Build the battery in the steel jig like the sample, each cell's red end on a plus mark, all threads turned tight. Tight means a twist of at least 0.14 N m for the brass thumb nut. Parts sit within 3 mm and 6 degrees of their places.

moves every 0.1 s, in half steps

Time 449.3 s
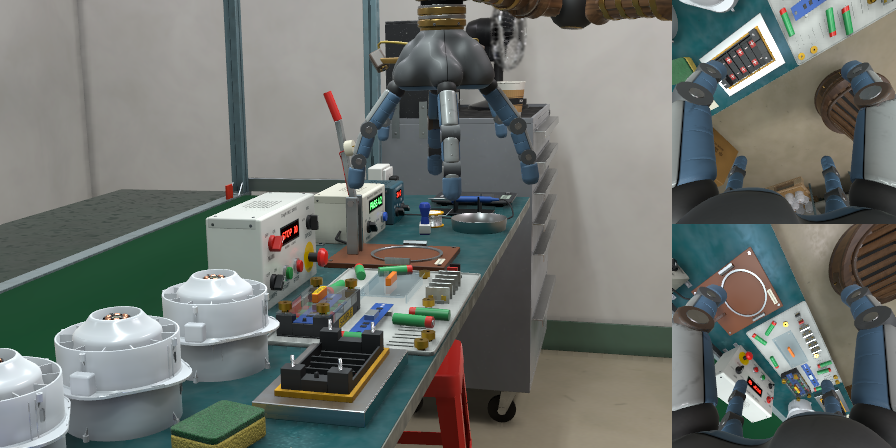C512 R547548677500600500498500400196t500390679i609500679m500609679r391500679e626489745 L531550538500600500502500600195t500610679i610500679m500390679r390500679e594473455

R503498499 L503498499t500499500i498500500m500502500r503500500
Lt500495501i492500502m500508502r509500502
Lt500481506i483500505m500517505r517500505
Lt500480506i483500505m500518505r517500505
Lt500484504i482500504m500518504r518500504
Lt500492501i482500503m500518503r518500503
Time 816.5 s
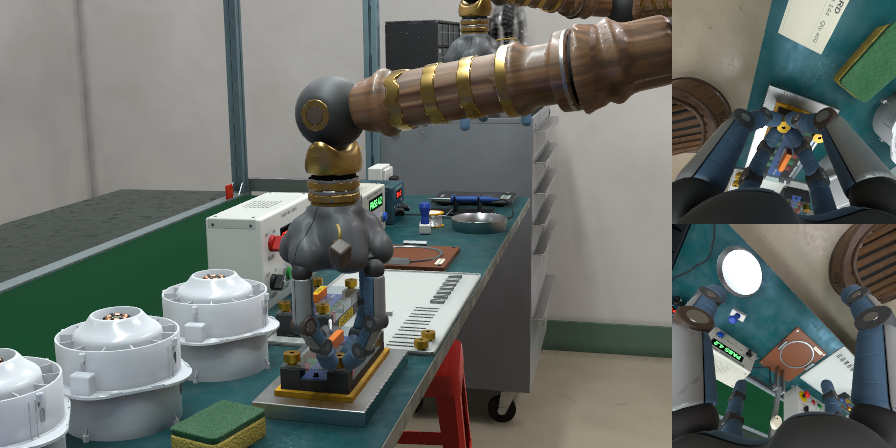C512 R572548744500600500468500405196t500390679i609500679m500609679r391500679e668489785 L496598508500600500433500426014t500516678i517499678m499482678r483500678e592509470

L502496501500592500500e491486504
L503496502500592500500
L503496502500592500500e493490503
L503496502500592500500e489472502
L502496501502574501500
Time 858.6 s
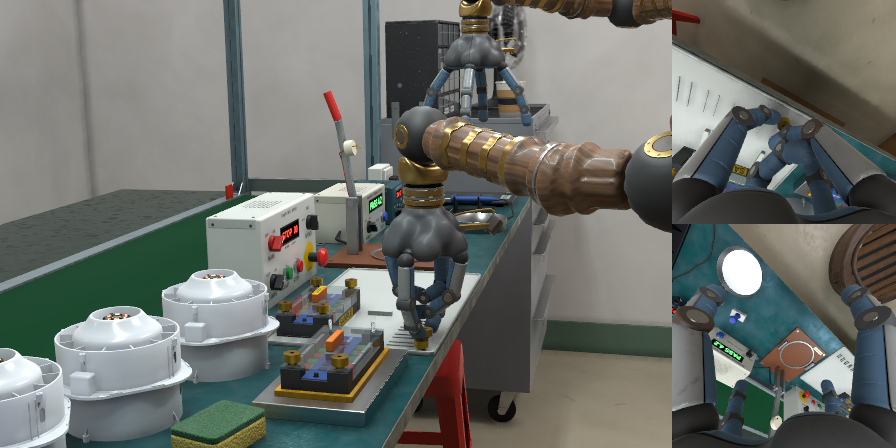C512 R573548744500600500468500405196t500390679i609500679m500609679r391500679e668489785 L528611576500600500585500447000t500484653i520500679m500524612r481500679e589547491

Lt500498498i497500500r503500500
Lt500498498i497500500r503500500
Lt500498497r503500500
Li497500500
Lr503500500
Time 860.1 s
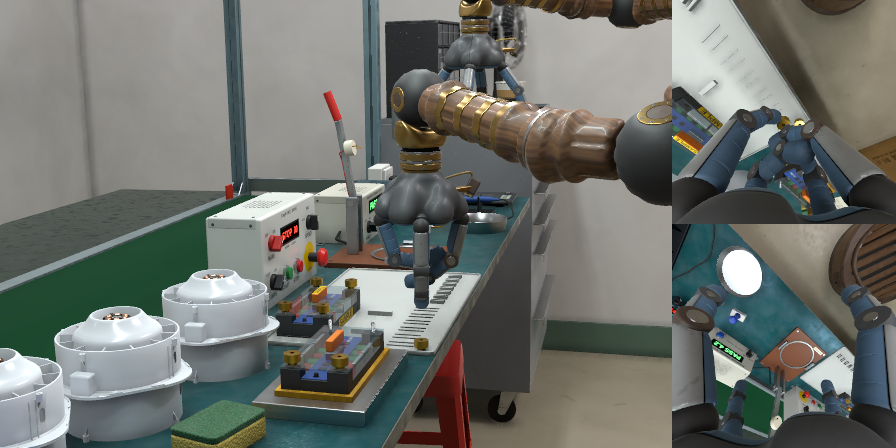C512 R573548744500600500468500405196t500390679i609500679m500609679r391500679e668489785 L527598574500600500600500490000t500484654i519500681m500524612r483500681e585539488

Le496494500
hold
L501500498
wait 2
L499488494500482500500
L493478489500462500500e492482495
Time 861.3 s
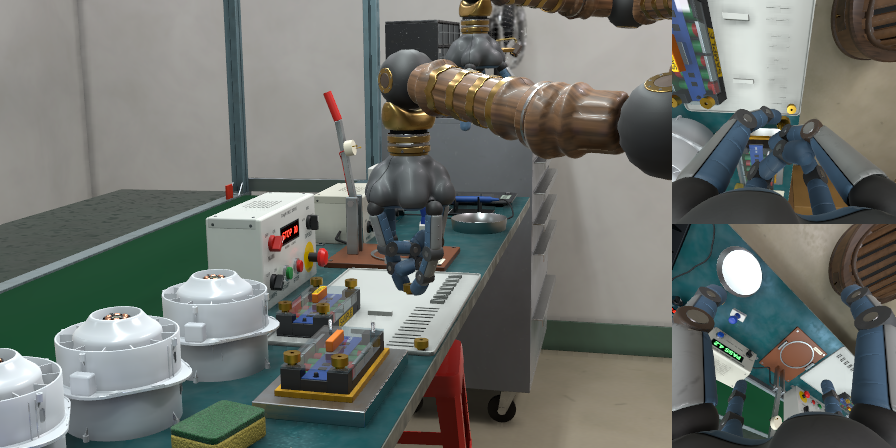C512 R573548744500600500468500405196t500390679i609500679m500609679r391500679e668489785 L522591566500600500582500557000t500484654i519500681m500524612r483500681e585531484

L477494462502428501500e513522501
L477498462500428500500e506494490
L477498462499428502500e499478487
L477498462499428502500e503496495
L479498463500430500500e508516503
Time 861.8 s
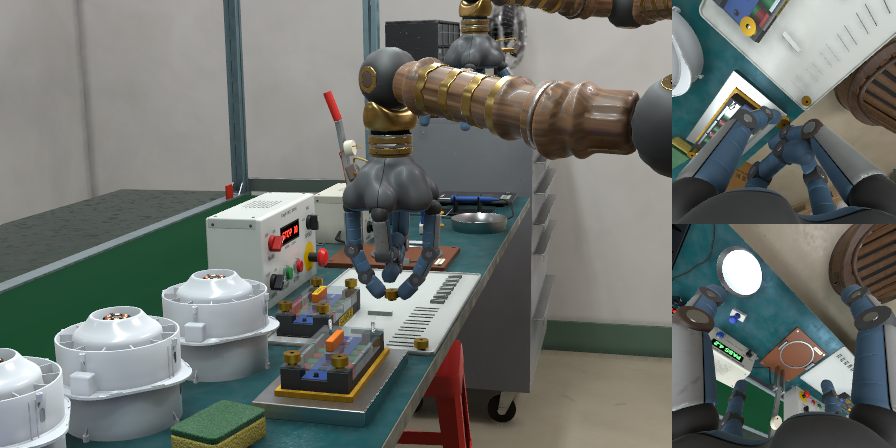C512 R573548744500600500468500405196t500390679i609500679m500609679r391500679e668489785 L515590555500600500525500597000t500484654i519500681m500524612r483500681e588532481

L477498462500430500500e507520507
L477500462499430502500e506518506
L479506466499436502500e505520508
L481510469499446502500e504520509
L490510482499468502500e500512507
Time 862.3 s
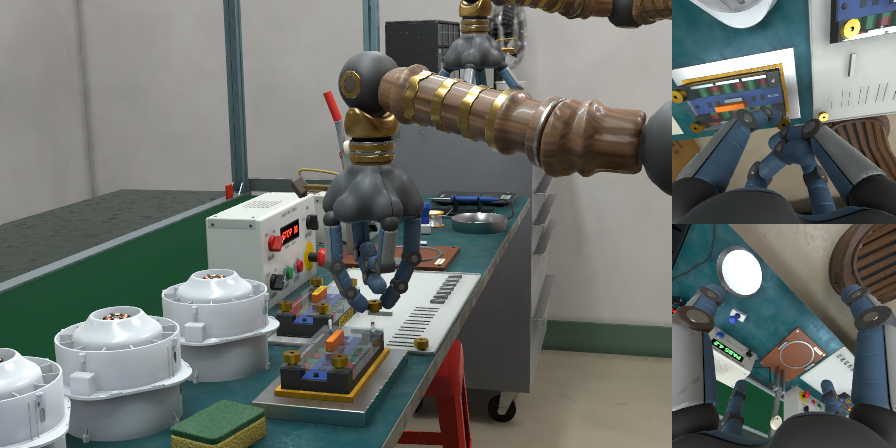C512 R573548744500600500468500405196t500390679i609500679m500609679r391500679e668489785 L508592545500600500463500593000t500485654i519500681m500524612r483500681e590537483

L499508494
L502504501
L502502501
hold
hold
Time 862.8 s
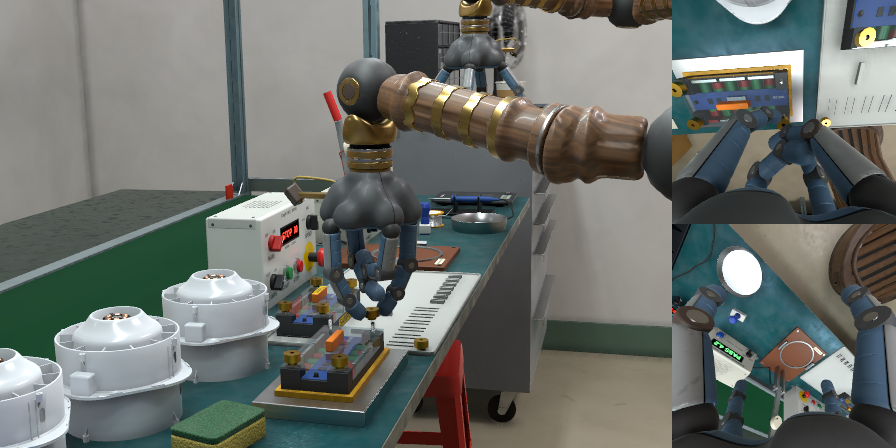C512 R573548744500600500468500405196t500390679i609500679m500609679r391500679e668489785 L508593545500600500460500591000t500484654i519500681m500524612r483500681e591538483

hold
L501500498
L501502498
L500504500
L500504500
hold
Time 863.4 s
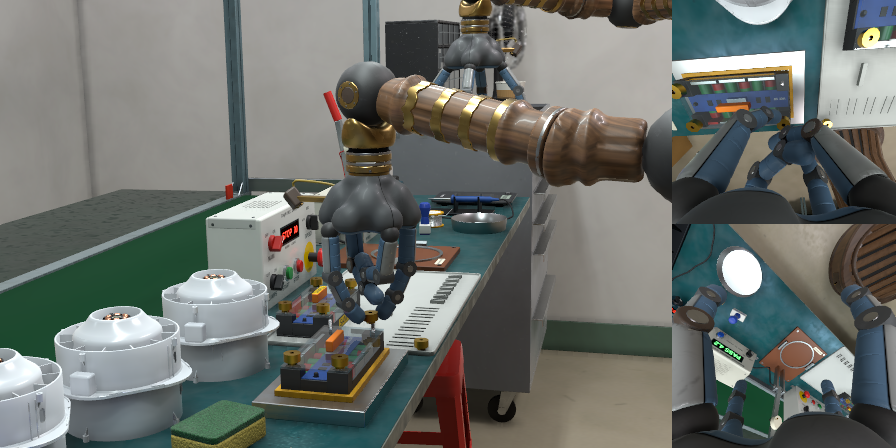C512 R573548744500600500468500405196t500390679i609500679m500609679r391500679e668489785 L507595545500600500460500592000t500484654i519500681m500524612r483500681e591539483

L503500499
L504500500
L504502500
Lt500498498r500500499
L502504501i493499497r499500500
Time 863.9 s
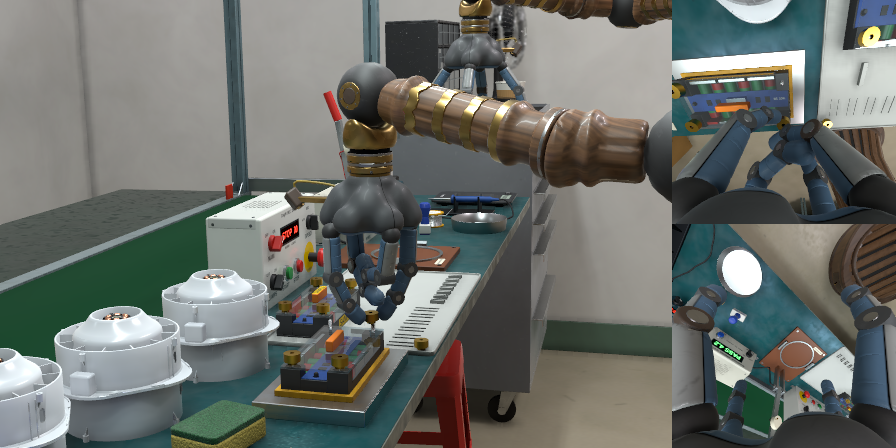C512 R573548744500600500468500405196t500390679i609500679m500609679r391500679e668489785 L508595545499600500460500592000t500485654i519500681m500524612r483500680e591539483

L502506501r498500500
L502508501i493499497r501500499
Lt500498498r504500498
Lr507501497
L503498499
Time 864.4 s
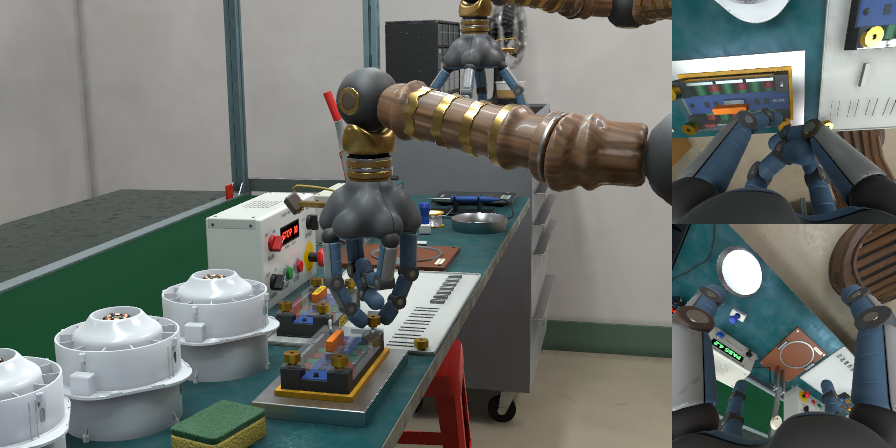C512 R573548744500600500468500405196t500390679i609500679m500609679r391500679e668489785 L507596545500600500460500592000t500484653i516499680m500524612r480500681e591540483

hold
L503498499
L506494499
L506492499
L506494499499498502500
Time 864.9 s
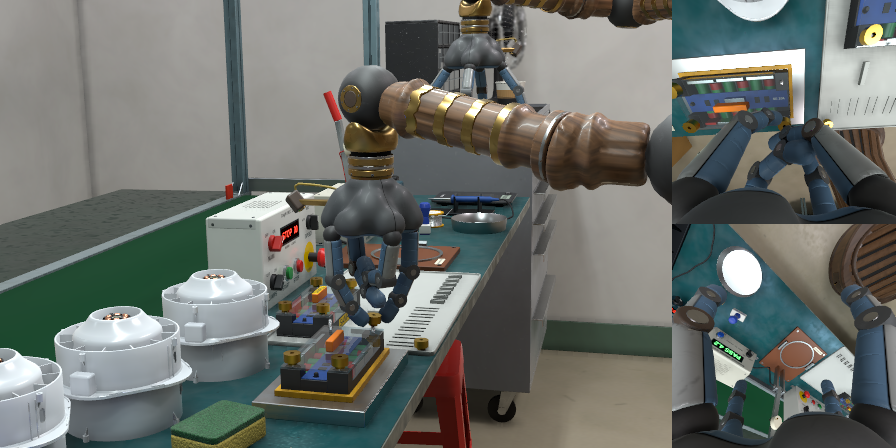C512 R573548744500600500468500405196t500390679i609500679m500609679r391500679e668489785 L508596545499600500460500591000t500484654i517499680m500525612r481501681e592540483

L503498499
L501502498500500500500
L501502498
L503502499
L503502499
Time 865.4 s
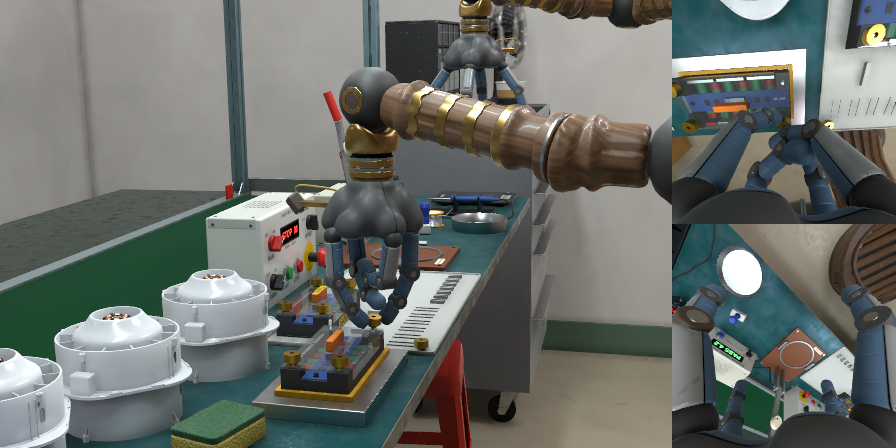C512 R573548744500600500468500405196t500390679i609500679m500609679r391500679e668489785 L508596544499600500459500591000t500485654i517499681m500524612r482501681e592540483

hold
L504500500
L504502500
L502502501
L502504501t500498497r505497498
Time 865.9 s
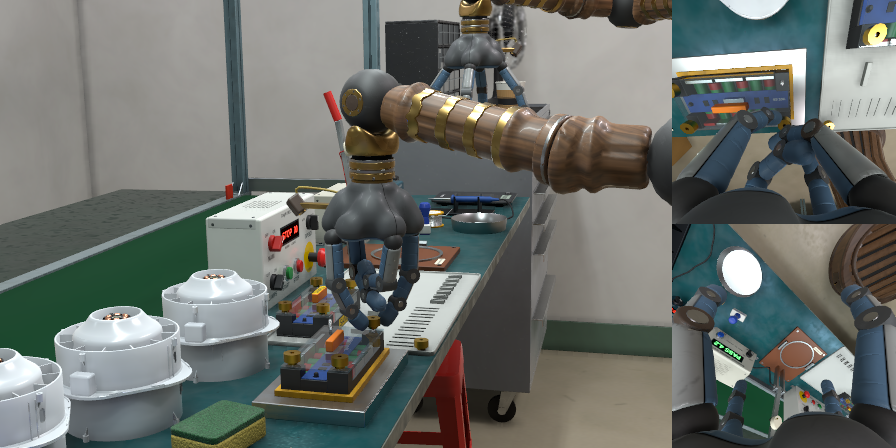C512 R573548744500600500468500405196t500390679i609500679m500609679r391500679e668489785 L508597544499600499459500591000t500484653i517499681m500524612r483501680e592541483

L503506499r506496497
Lt500497497r507496497
Li495500498
Lt500498499
Lt500498499r505498497
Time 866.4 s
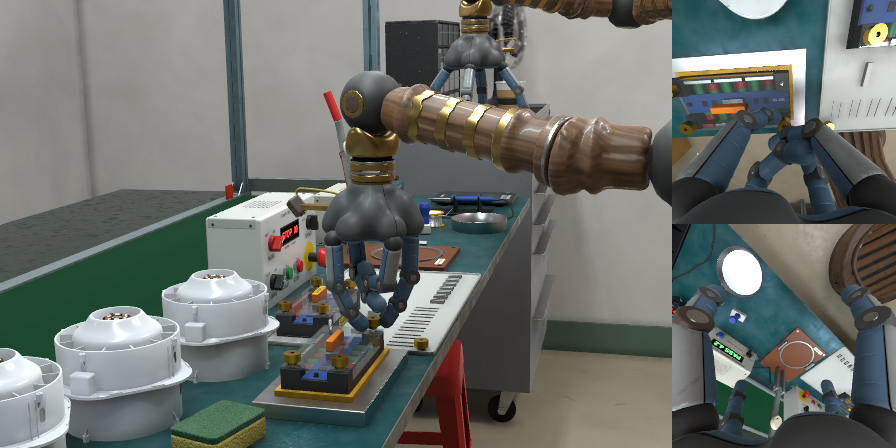C512 R573548744500600500468500405196t500390679i609500679m500609679r391500679e668489785 L508597545499600500459500591000t500484653i518499681m500524612r483499680e592541483

Li503500500r497500500
hold
Lt500498498i503500500
Li503500500r497500500
Li503499500r497500500
Li503499500r497500500
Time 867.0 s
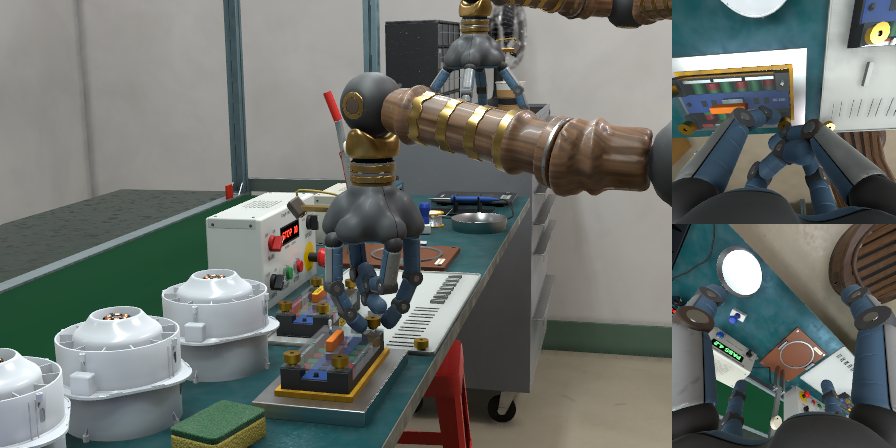C512 R573548744500600500468500405196t500390679i609500679m500609679r391500679e668489785 L508598544499600499459500591000t500484653i520499680m500524612r480499680e593541483

Lt500498498i504499501r497500500
Lt500498497i505499501r497500500
Li507500503r496500501
Lt500497497
Lt500498498i505501502
Li505501502
Lt500498499i505502502r499500500
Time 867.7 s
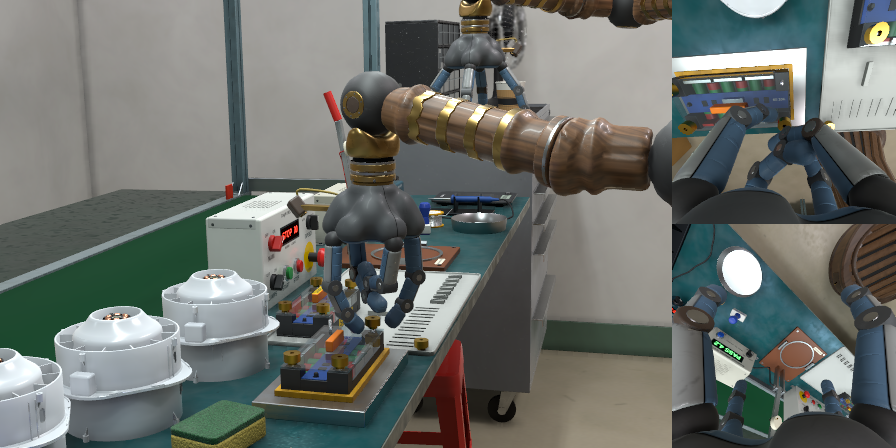C512 R573548744500600500468500405196t500390679i609500679m500609679r391500679e668489785 L508598544499600499459500591000t500484652i525499681m500525612r474499681e593541483

Lt500498500i504502502
L500490500501492498500t500498499i503502502e491492504
L499480502501484498500e488490504
L501474503501486498500t500499498i501500500r499500500
L501476503500492500500t500498498i503499500r497500500
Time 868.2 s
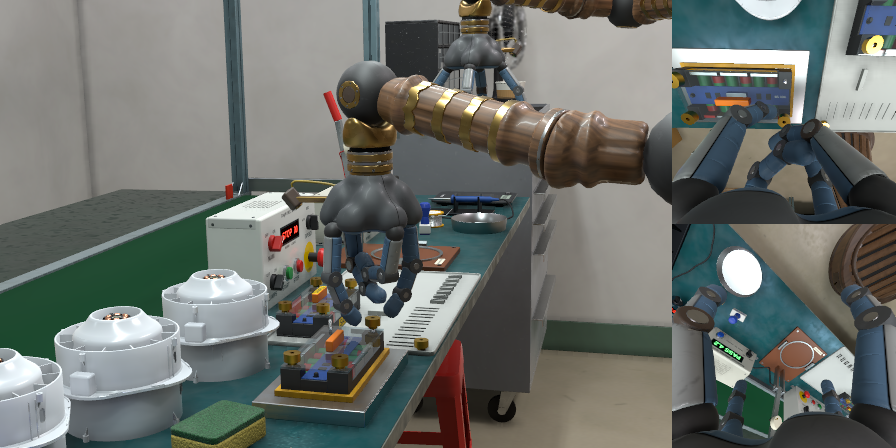C512 R572548744500600500468500405196t500390679i609500679m500609679r391500679e668489785 L508594545500600500451500587000t500485653i528501683m500524612r473499681e591540483

L502484501500496500500t500498498
Lt500498498r497501500
Li503500500r497501500
Lt500498497i503500500
Lt500511511i489500495m500491532r510500498
Lt500538526i493500496m500452566r506500498
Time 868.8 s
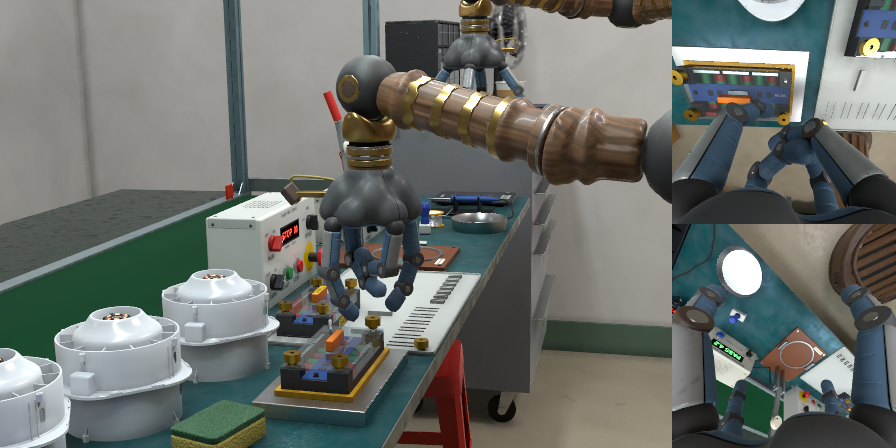C512 R573548744500600500468500405196t500390679i609500679m500609679r391500679e668489785 L508593545500600500450500587000t500487655i531500682m500525616r470500680e591539484

Lt500534523
Lt500520510m500461543
Lt500508502m500477514
Lt500504500
Lt500502500
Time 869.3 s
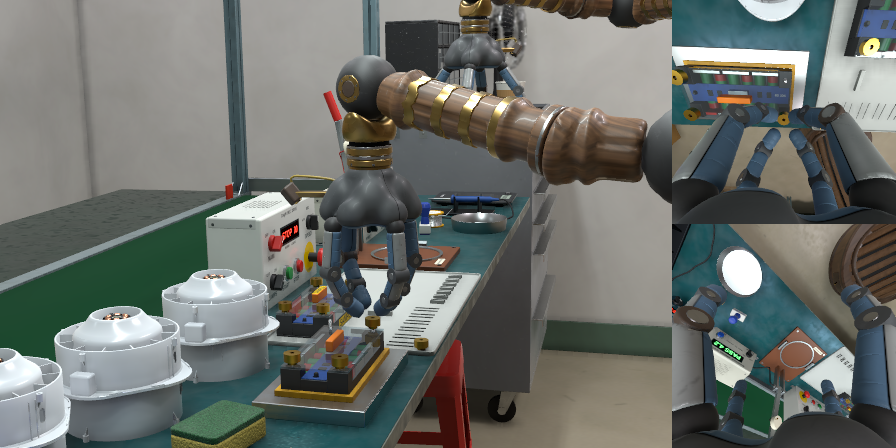C512 R573548744500600500468500405196t500390679i609500679m500609679r391500679e668489785 L508593545500600500450500587026t500523678i525500679m500477677r475500679e591539484

hold
Lt500501501
hold
Lt500501501
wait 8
L503500499
L501504498
L500514500
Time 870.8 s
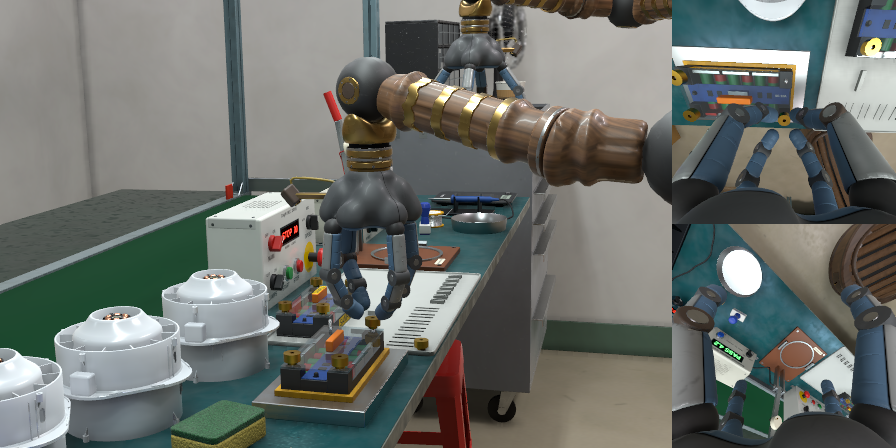C512 R573548744500600500468500405196t500390679i609500679m500609679r391500679e668489785 L508594545500600500450500587030t500525679i525500679m500475678r475500679e591540484

L502520501
L504516500
L503510499
hold
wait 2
Lt500495500i495500500m500504500r505500500
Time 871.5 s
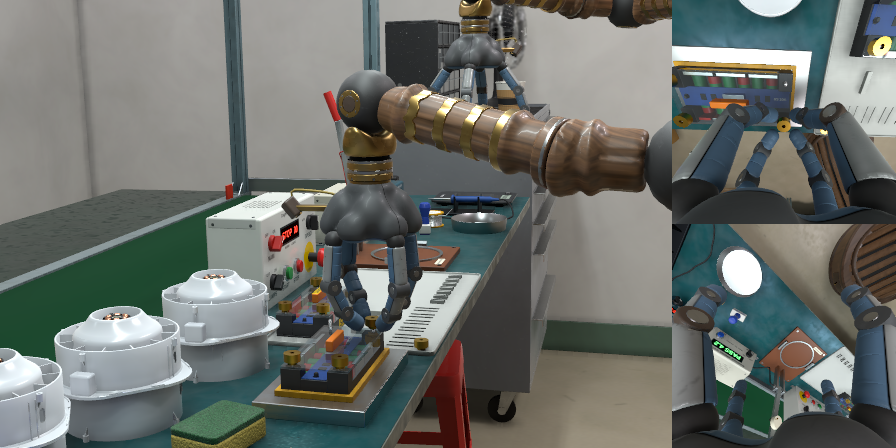C512 R573548744500600500468500405196t500390679i609500679m500609679r391500679e668489785 L508597545500600500450500587030t500525679i525500679m500475678r475500679e592542484

L501498498500502500500
L501498498500506500500t500495500i494500500m500505500r505500500
L502500501500510500500t500495500i494500500m500505500r505500500
L502500501500520500500t500495500i494500500m500505500r505500500e493488496
L503500499500534500500t500499500i494500500m500505500r505500500
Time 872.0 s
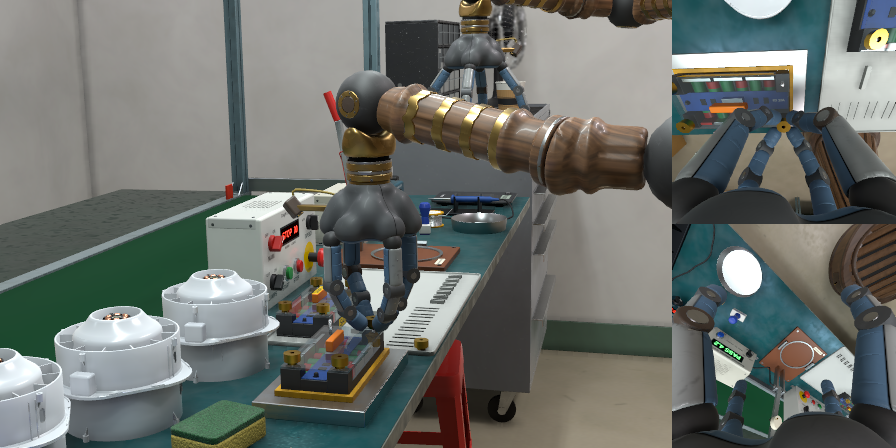C512 R573548744500600500468500405196t500390679i609500679m500609679r391500679e668489785 L508597545500600500459500591017t500518680i518500680m500481679r482500679e591540484

L503500499500562500500t500498499i497500498m500501499r502500499e492474490
L503500499500588500500t500494496i492501495m500506496r506499496
L503502499500596500500t500490495i487501492m501511494r511499493e490464486
L503500499502596501500t500489494i485501491m501513492r514499492
L503498499500596500500t500490495i485501492m501513493e489462488
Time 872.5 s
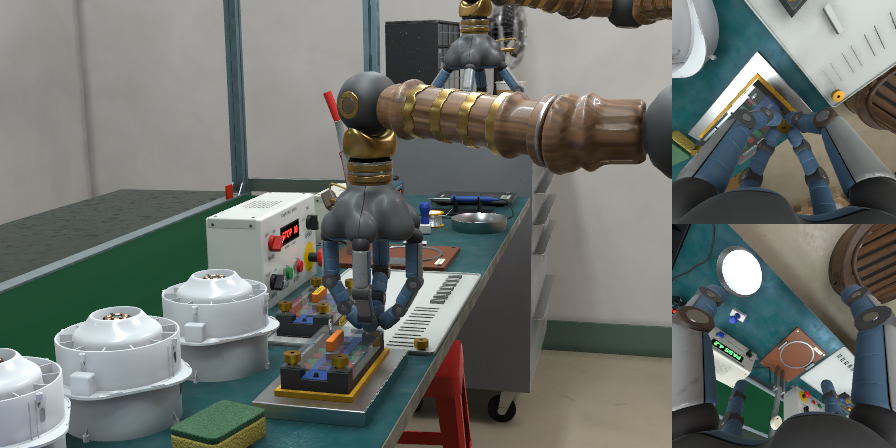C512 R573548744500600500468500405196t500390679i609500679m500609679r391500679e668489785 L508598545500600500527501596015t500517679i517500679m500482678r483500678e590532480

L503498499500594500500r513500493
L501498498501594498500e487466494
L501498498501594498500
L501498498500594500500e488470497
L502498501500596500500
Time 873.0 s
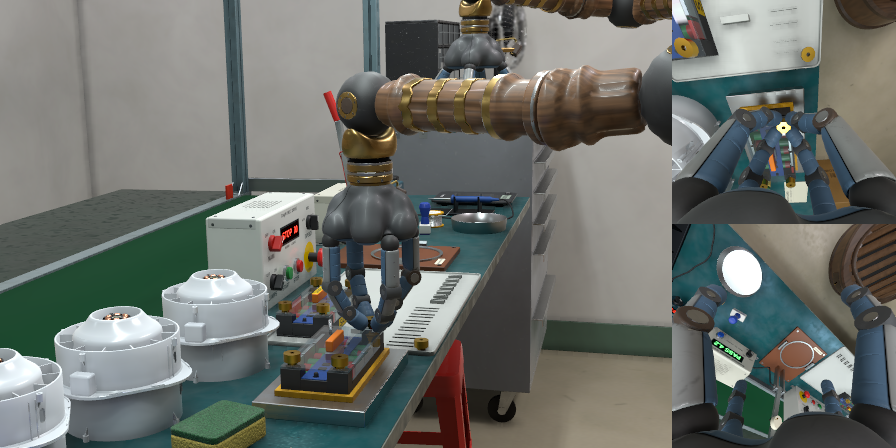C512 R573548744500600500468500405196t500390679i609500679m500609679r391500679e668489785 L508598545500600500596500528014t500516679i517500679m500483678r483500678e588522477

L502498501500596500500e488468497
L503498499500594500500
L503498499500594500500e488472500
L502498501500594500500
L502498501500596500500e490476501
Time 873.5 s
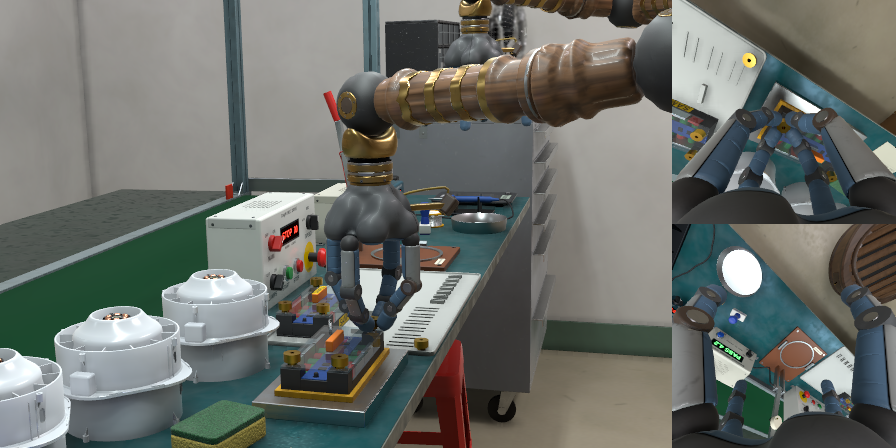C512 R572548744500600500468500405196t500390679i609500679m500609679r391500679e668489785 L508598545500600500586500448014t500516679i517500679m500482678r483500678e585514476

L502498501500596500500
L502498501500594500500e489476502
L502498501500594500500
L503498499500594500500
L503498499500594500500e492480502
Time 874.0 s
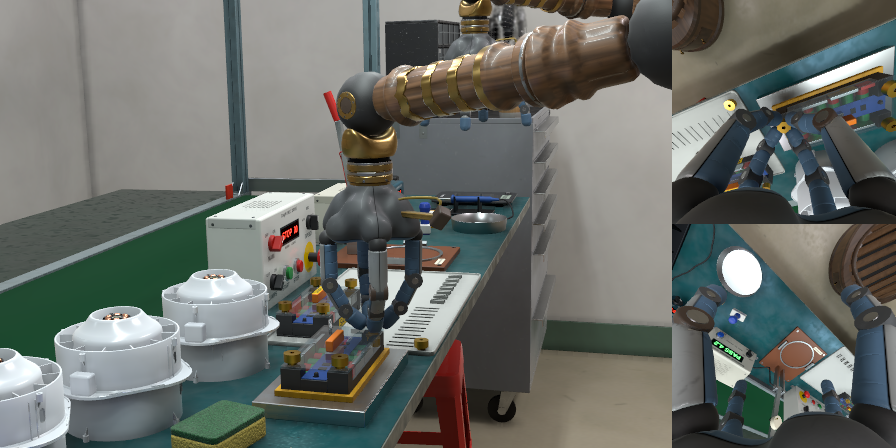C512 R573548744500600500468500405196t500390679i609500679m500609679r391500679e668489785 L508598545500600500501500400014t500516679i517500679m500483678r483500678e584508475

L503498499500596500500
L503498499500596500500e491480504
L502498501500594500500
L502498501500594500500
L503498499500594500500e493484503
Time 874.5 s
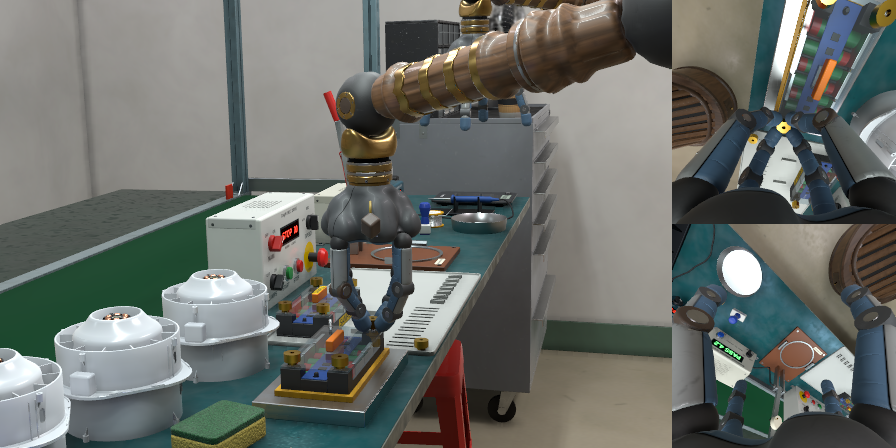C512 R573548744500600500468500405196t500390679i609500679m500609679r391500679e668489785 L508598545500600500427500432014t500516679i517500679m500483678r483500678e582503476

L503498499500592500500
L503498499500590500500e492486505
L503498499500590500500
L503498499500590500500e492488505
L503498499500590500500
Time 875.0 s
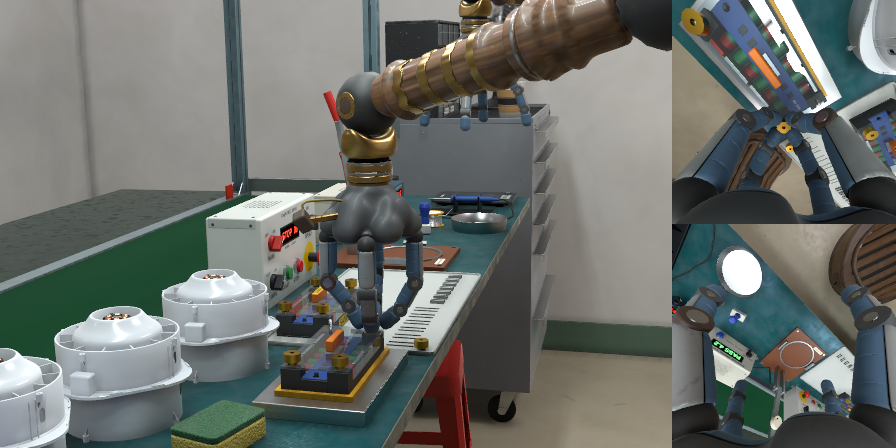C512 R573548744500600500468500405196t500390679i609500679m500609679r391500679e668489785 L508598545500600500401500514014t500516679i517500679m500483678r483500678e581498476

L503498499500584500500e491488506
L503498499500552500500
hold
L503498499500502500500
hold
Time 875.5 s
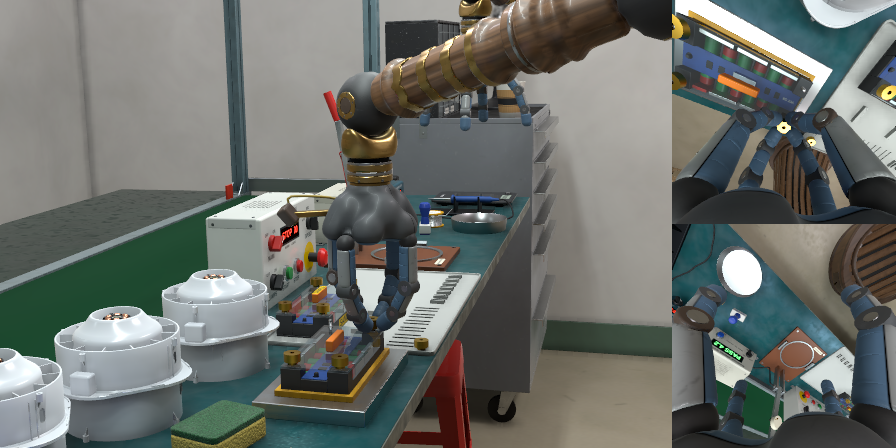C512 R573548744500600500468500405196t500390679i609500679m500609679r391500679e668489785 L508598545500600500420500560014t500516679i517500679m500483678r483500678e580496476

Lt500493496i489501494m500509495r510500495
L503498499500496500500t500498499i496500499m500503499r503500499
L503496499500488500500t500501500i501500500m500499500r499500500
L503496499500456500500t500501500i501500500r499500500
L503498499500422500500t500501499i502500499m500498499r498500499e498514503
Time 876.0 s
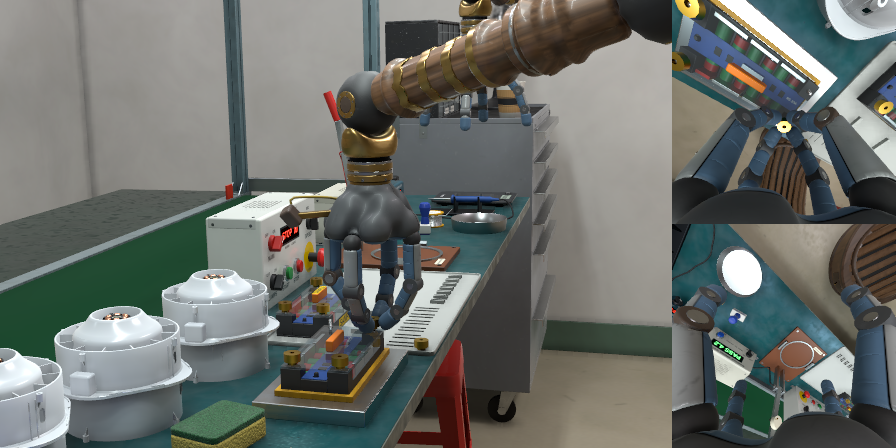C512 R573548744500600500468500405196t500390679i609500679m500609679r391500679e668489785 L508598545500600500408500538018t500519680i519500680m500481678r481500679e581497476

L501498498502408501500t500502499i502499499m500497499r498500499
L501498498500406500500t500505499i506499499m500494500r494500499e498512503
L502498501500408500500t500506500m500494501r493500500
L502498501500408500500t500504500i504500500m500496501
L502500501500406500500m500499501r499500501e497516505
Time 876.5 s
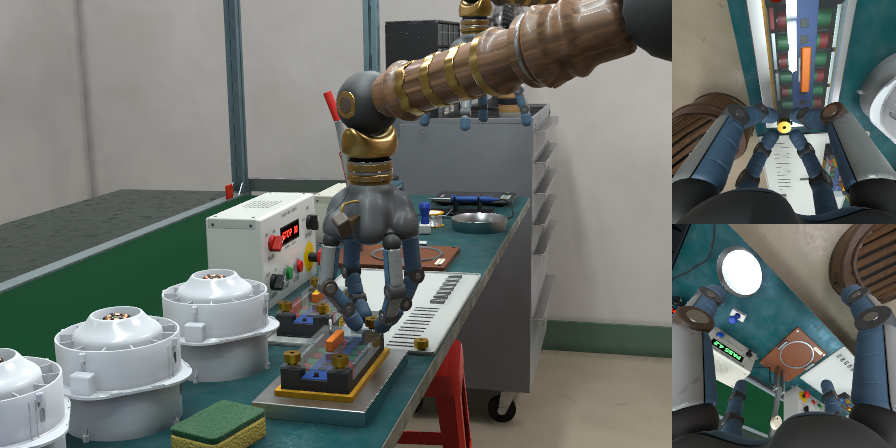C512 R573548744500600500468500405196t500390679i609500679m500609679r391500679e668489785 L508598545500600500409500459030t500525679i524499679m500475678r474500678e582501475

L502500501500406500500
L502498501500408500500
L503498499500408500500e501518503
L503498499500408500500
L502498501498408499500
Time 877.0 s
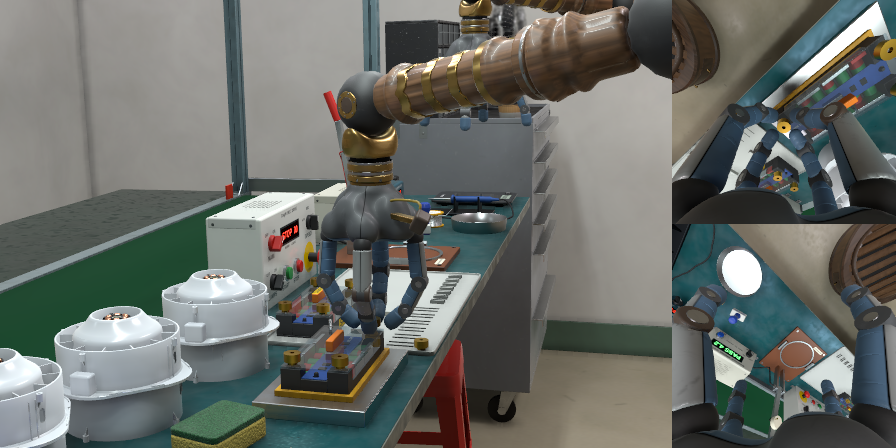C512 R573548744500600500468500405196t500390679i609500679m500609679r391500679e668489785 L508598545500600500485500401030t500525679i525500679m500475679r475500679e584506475

L502498501498406499500e498520506
L502498501500406500500
L503498499500408500500e503520502
L503500499500408500500
L502498501500408500500e501522506
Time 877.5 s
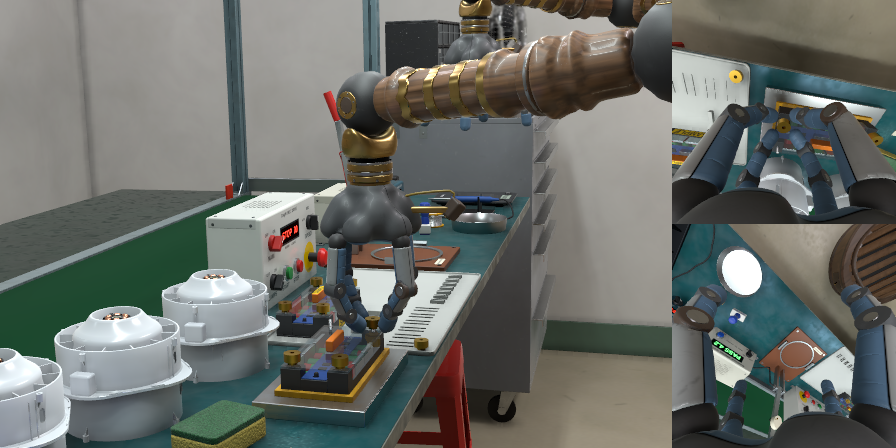C512 R573548744500600500468500405196t500390679i609500679m500609679r391500679e668489785 L508598545500600500562500421030t500525679i525500679m500475679r475500679e585512475

L500498500500406500500
L503498499500406500500
L503500499500408500500e500524507
L502498501500408500500
L502498501500408500500
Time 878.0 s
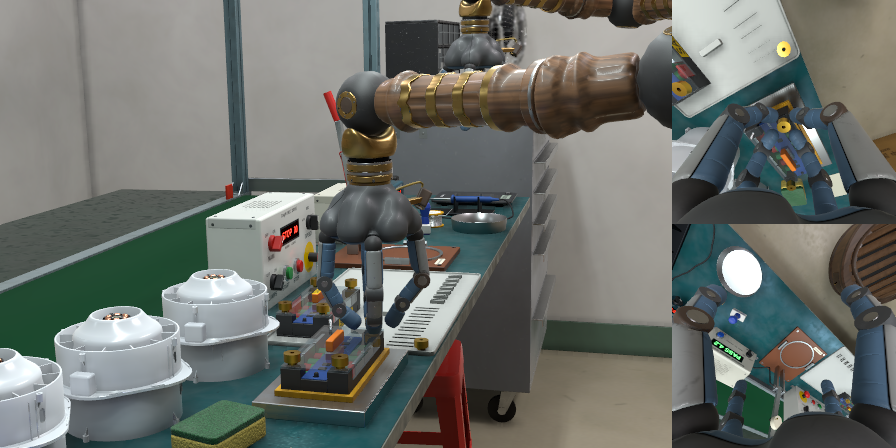C512 R573548744500600500468500405196t500390679i609500679m500609679r391500679e668489785 L508598545500600501600500509030t500525679i525500679m500475679r475500679e587519476

L502498501500408500500e501528510
L503500499499406502500
L503498499499406502500e502530511
L502498501500404500500
L502498501500402500500e502532515
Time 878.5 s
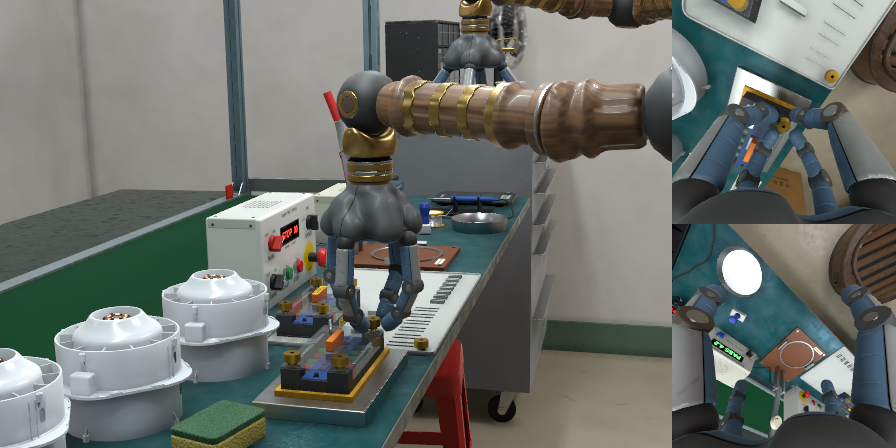C512 R573548744500600500468500405196t500390679i609500679m500609679r391500679e668489785 L508598545500600500552500585030t500525679i525500679m500475679r475500679e589528478

L502500501500402500500
L503498499500404500500e504536517
L503500499500404500500
L500498500500402500500e503534518
L502498501498402499500
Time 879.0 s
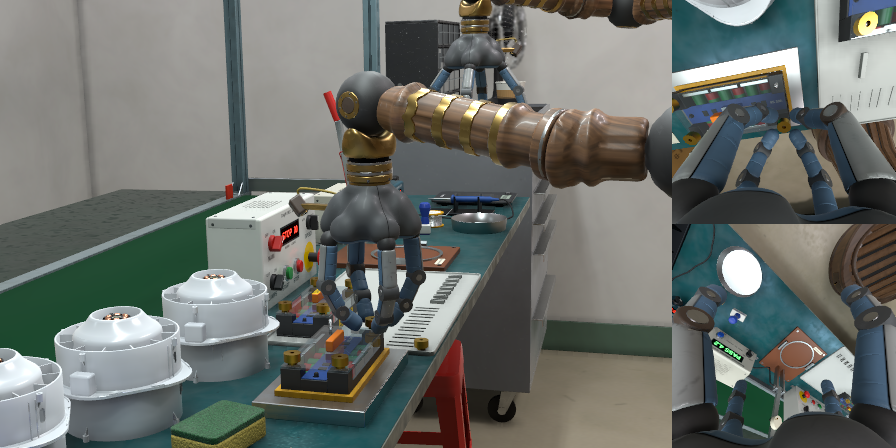C512 R573548744500600500468500405196t500390679i609500679m500609679r391500679e668489785 L508598545500600501470499595030t500525679i525500679m500475679r475500679e591538482

L503502499497422501500
L503508499499462502500e501516510
L502506501
hold
Li501500501
hold
L503502499
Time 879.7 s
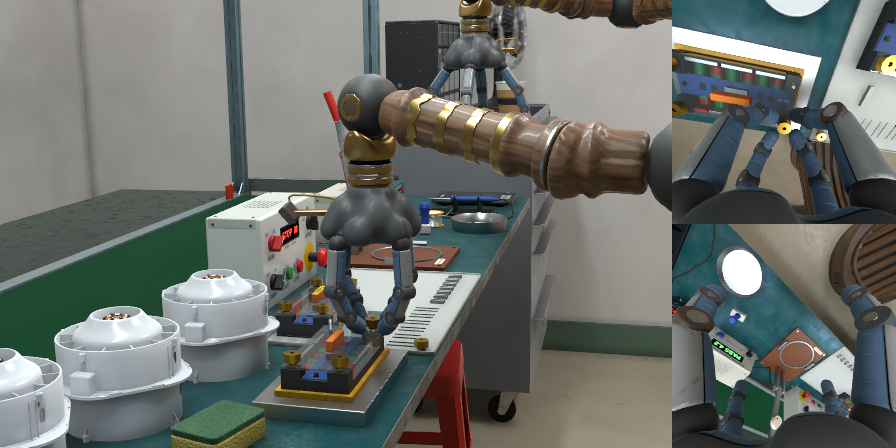C512 R573548744500600500468500405196t500390679i609500679m500609679r391500679e668489785 L508598545500600500438500578030t500525679i524500678m500475679r475500679e592542484

L503500499t500495500i497500501m500506500r505500500
L503496502t500500501
L503494502501504498500i496500501m500506500r505500500
L503494499500508500500t500502500i494500500m500501500r506500500
L501496498500514500500i494500499m500500499r505500500
